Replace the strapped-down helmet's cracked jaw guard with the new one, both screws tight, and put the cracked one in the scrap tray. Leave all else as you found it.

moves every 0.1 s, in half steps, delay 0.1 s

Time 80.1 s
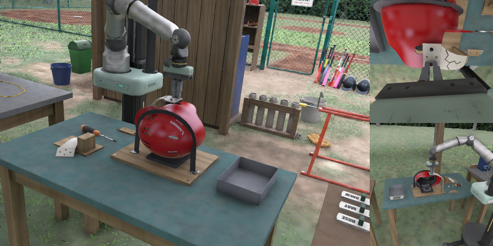C521 R499601582500600500404500529008e429517634

R498498499500394500500
R498498499498392499500e479522483
R498498499498392499500
R498498499500402500500
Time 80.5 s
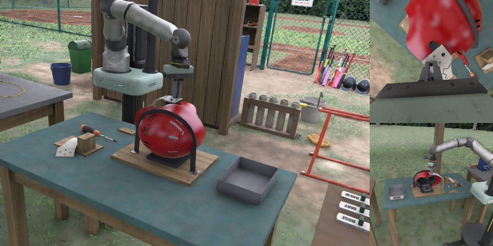C521 R499601582500600500413500450008e425522630

R498498499500440500500
R498498499500478500500
hold
hold
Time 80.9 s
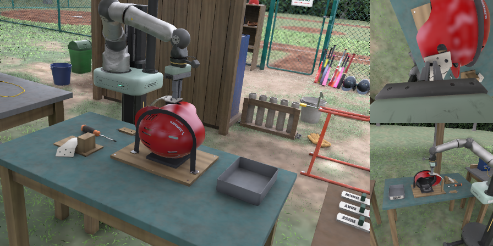C521 R499601582500600500438500422008e423525628

R498498499500546500510
R498498499500592500507
R500498500499608502500
R503502503502608501500e517484511
